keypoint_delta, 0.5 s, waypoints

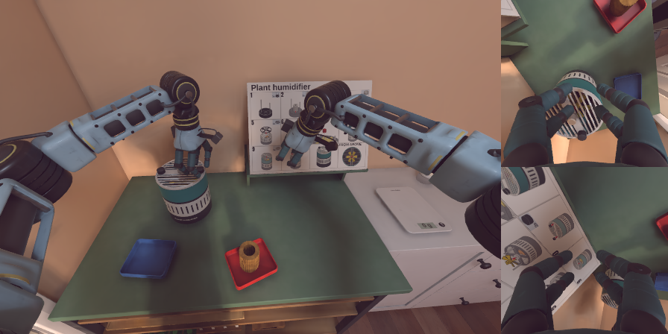R 109 339 484, -20 88 44, -39 34 -86, 32, tips 19 -24 131, 19 24 131, -19 24 131, -19 -24 131. L -156 361 446, 0 100 0, -32 0 -95, 32, tips 18 24 131, 19 -24 131, -19 -24 131, -19 24 131. Base. Head 16 39. Camera 1424, 0 63 78, 100 0 0

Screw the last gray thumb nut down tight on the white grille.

R500500500i500500500m500499500r500500500 L590493470496500508510500492t500500500i500500500m500500499r500499499 B500500500
